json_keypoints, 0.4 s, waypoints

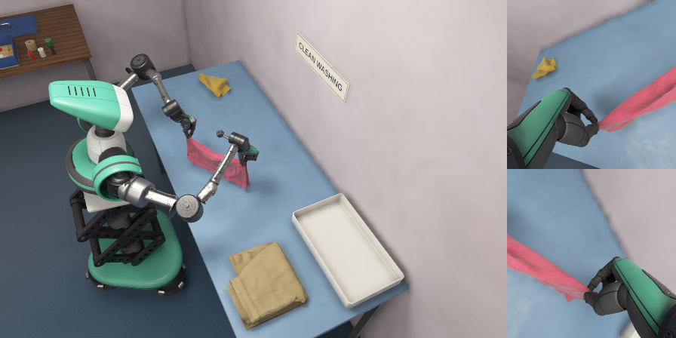R 579 -227 994, -17 -12 -98, 82 53 -21, 0, tips 16 41 123, 16 55 124, 7 45 63, -10 43 56, -22 42 51. L 409 35 994, -17 -12 -98, -82 -54 21, 0, tips 15 -41 123, 17 -54 125, 7 -45 63, -10 -43 56, -22 -42 51. Base. Camera 124 -1248 2320, 28 57 -77, 91 -42 2
{"right": {"points": [599.7, -212.5, 1111.0, 570.7, -232.0, 995.8, 587.1, -221.3, 991.6], "thumb": [15.9, 41.2, 122.8], "index": [16.4, 55.4, 124.2], "middle": [6.5, 45.3, 62.6], "ring": [-10.1, 43.1, 55.9], "little": [-21.8, 41.9, 51.1]}, "left": {"points": [429.1, 50.2, 1111.5, 401.1, 29.8, 996.2, 417.5, 40.5, 992.0], "thumb": [15.0, -41.1, 122.6], "index": [16.9, -53.8, 125.1], "middle": [6.7, -45.2, 62.7], "ring": [-10.3, -43.1, 56.0], "little": [-21.9, -41.8, 51.2]}, "base": [0.0, 0.0, 0.000]}

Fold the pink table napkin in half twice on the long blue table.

{"right": {"points": [586.7, -243.0, 1116.8, 550.3, -268.9, 1004.9, 566.2, -258.0, 999.0], "thumb": [19.6, 69.4, 108.0], "index": [22.3, 26.3, 108.0], "middle": [6.5, 45.0, 63.1], "ring": [-10.2, 43.4, 55.7], "little": [-21.2, 41.1, 51.4]}, "left": {"points": [409.9, 15.1, 1116.4, 374.0, -10.9, 1004.5, 389.8, -0.1, 998.7], "thumb": [19.2, -70.2, 107.3], "index": [22.8, -21.7, 106.1], "middle": [6.7, -44.6, 62.9], "ring": [-10.7, -42.7, 55.8], "little": [-21.2, -41.1, 51.7]}}
